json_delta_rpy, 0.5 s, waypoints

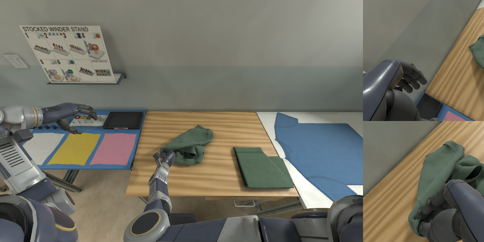R 489 114 267, 70 50 -51, 50 -85 -16, 0, tips 10 39 124, 21 50 126, 4 54 129, -13 47 122, -28 49 109. L 445 388 572, 21 -16 -96, -78 57 -26, 60, tips 15 -9 124, 21 -84 125, 4 -84 125, -13 -84 122, -28 -87 109. Base. Head 0 49. Camera 111 3 976, 66 0 -75, 0 -100 0

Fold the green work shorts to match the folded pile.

{"right": {"position": {"x": -21.1, "y": 42.9, "z": -45.7}, "rotation": {"roll": -6.7, "pitch": 1.3, "yaw": 6.2}, "thumb": {"thumb_x": 10.1, "thumb_y": 34.1, "thumb_z": -18.2}, "index": {"index_x": -2.3, "index_y": -21.1, "index_z": -10.7}, "middle": {"middle_x": 1.3, "middle_y": -15.9, "middle_z": -9.1}, "ring": {"ring_x": 0.0, "ring_y": -0.2, "ring_z": -0.1}, "little": {"little_x": 0.1, "little_y": 0.5, "little_z": 0.0}}, "left": {"position": {"x": 0.2, "y": -0.2, "z": -0.2}, "thumb": {"thumb_x": 0.1, "thumb_y": -0.1, "thumb_z": 0.0}, "index": {"index_x": 0.0, "index_y": -0.2, "index_z": 0.0}, "ring": {"ring_x": 0.1, "ring_y": 0.6, "ring_z": -0.1}, "little": {"little_x": 0.1, "little_y": 0.0, "little_z": 0.0}}, "base": {"forward": 0.2, "left": 0.4, "turn_left": 0.0}, "head": {"pan": -0.1, "tilt": 0.0}}
